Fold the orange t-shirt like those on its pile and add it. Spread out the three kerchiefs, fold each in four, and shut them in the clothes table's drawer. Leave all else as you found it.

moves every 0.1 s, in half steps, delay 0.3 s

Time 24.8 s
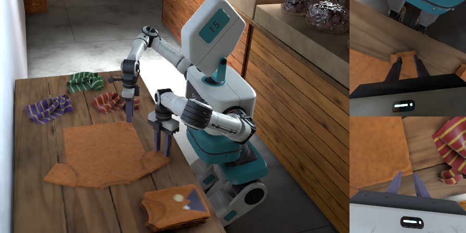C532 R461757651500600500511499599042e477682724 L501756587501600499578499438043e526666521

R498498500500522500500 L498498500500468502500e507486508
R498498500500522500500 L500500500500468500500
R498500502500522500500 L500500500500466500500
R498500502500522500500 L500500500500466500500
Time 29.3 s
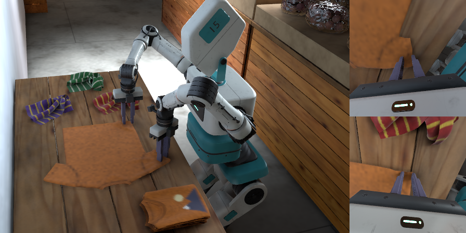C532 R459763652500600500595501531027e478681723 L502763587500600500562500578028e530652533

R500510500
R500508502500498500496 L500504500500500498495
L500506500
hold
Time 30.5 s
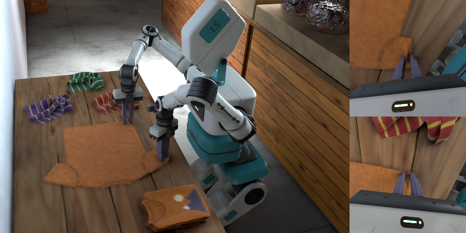C532 R459764652499600500595501532018e478681723 L501763587500600500562500578018e530652533

R496508498 L498506496
R496508498502500500497 L498506496498500500497
R494506498 L496506494
L496506494
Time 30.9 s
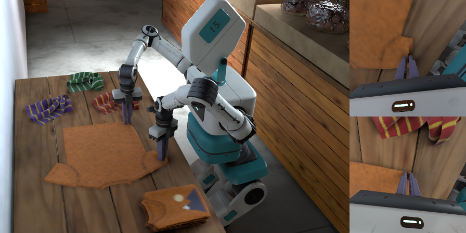C532 R458763652499600500595501532008e477681723 L501763586500600500562500578009e530653532

R496508498 L496506494
R494508498 L496506494
R494508498 L496506494
hold
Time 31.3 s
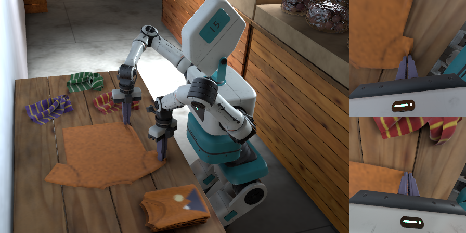C532 R457763651499600500595501532003e477681722 L500763586500600500562501578005e530653532

R496506500 L498506496
hold
hold
hold
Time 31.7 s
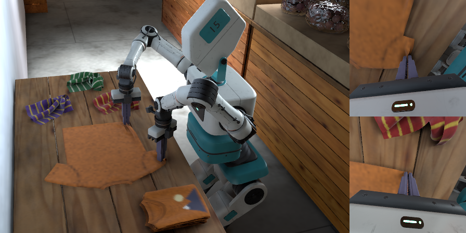C532 R457763651499600500595501532003e477681722 L500763585500600500562501578005e530653532

R498500500500500496500 L498488496500508498500
R498496498502500494500 L496472496502514498500
R498492498502500494500 L492464497502516498500
R496488498502500494500 L488462497500516500500
R496488500502500494500 L486464497500516500500
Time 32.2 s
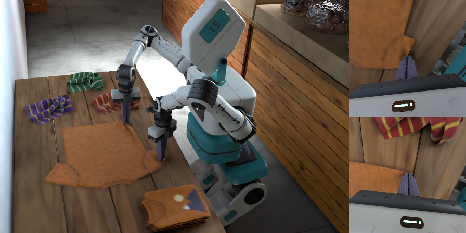C532 R456763651501600500595499532003e476681721 L500761585500600500565500576005e531653529

R494488498502500494500 L484466495502516498500
R494488496502500494500 L481468493502516498500
R492490497502500494500 L477470492500516498500
R492490497502500496500 L475472492500514500500
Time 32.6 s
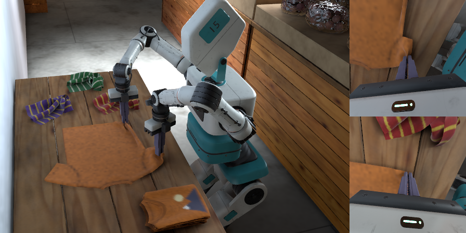C532 R456761651506600501595494532003e476680720 L497753584501600501574499567005e533654526

R492492499502500496500 L473474492502514500500
R490492497504500494500 L471476490502514498500
R490492497504500494500 L469478490500514498500
R490492497502500494500 L469482490500514500500e492502505
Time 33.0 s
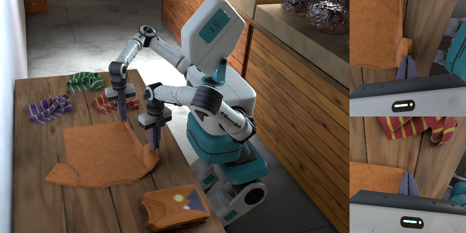C532 R454758650510599503594490532003e474680717 L492747582502600502581498558005e533656524

R490494497502500496500 L467484491500514500500
R490496497502500496500 L465486489500514500500
R488496497502500494500 L465488491502514500500
R488494497502500494500 L465488491502514500500
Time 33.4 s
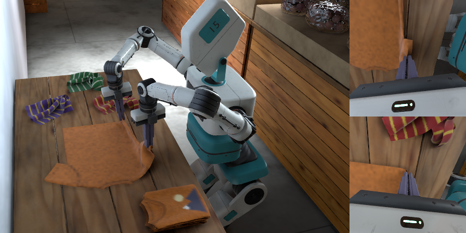C532 R451756650514599504594485531003e472679714 L485742580503600502587496549005e531657524

R488494497502500496500 L463490489500514500500
R488498497502500496500 L463494489500514500500
R488500495502500494500 L465498489500514498500
R488500495502500494500 L463502487502514500500
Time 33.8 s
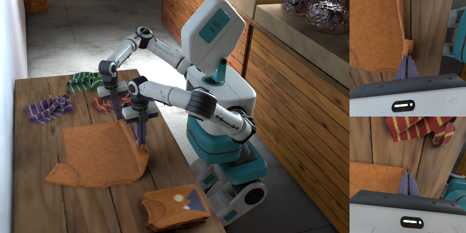C532 R449755649518598506593481531003e471679711 L479739578504600503591495541005e529659524

R488500497502500496500 L463504489502514500500
R488500497502500496500 L463504489500514500500
R488500497502500494500 L463504489500514500500e479512516
R488500495502500494500 L463508489502514500500e481512514
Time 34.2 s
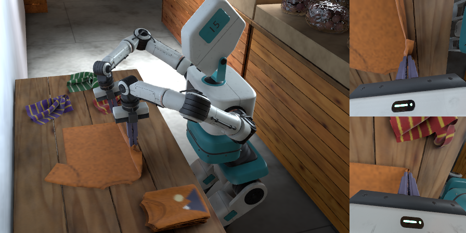C532 R446755648523597507592476531003e469680707 L469739575505600503595494529005e523664526

R490500495502500496500 L465510489502514500500
R490502497502500496500 L467514489500516500500
R490506497502500494500 L467518491500516500500
R490506497502500494500 L467522491500514500500
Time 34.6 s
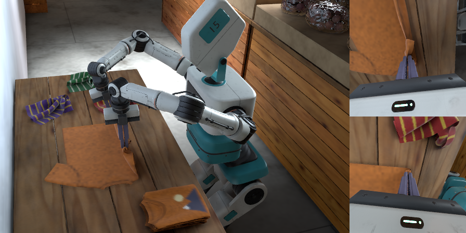C532 R444755647526596508591473531003e467681704 L462740573506600504598493520005e520666528

R490506497504500494500 L469522490502514500500
R490506497504500494500 L473526492502516500500
R492510499502500494500 L473528492500516500500
R494510498502500494500 L475530494500516500500
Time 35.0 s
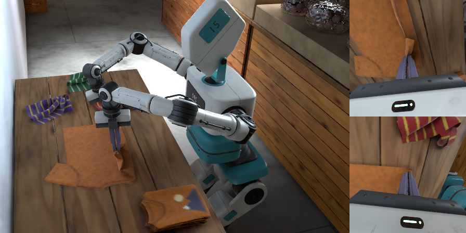C532 R441756646531595510590468530003e465683699 L454744570508600503599492507005e514672531

R494510498502500496500 L481532493502516500500
R494510498502500496500 L486536495502516500500
R496510498502500494500 L488536497500518500500
R496512500502500494500 L492538499500518498500
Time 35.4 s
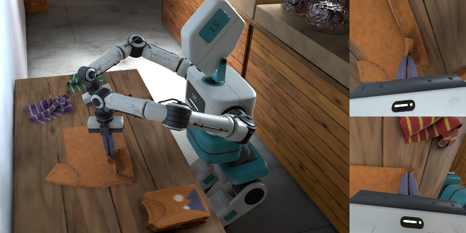C532 R440758646535593511588463529003e463685695 L449750569509600503599491495005e510678533

R498512500504500494500 L494536496502516498500
L496522498
R500502498 L498508500
hold
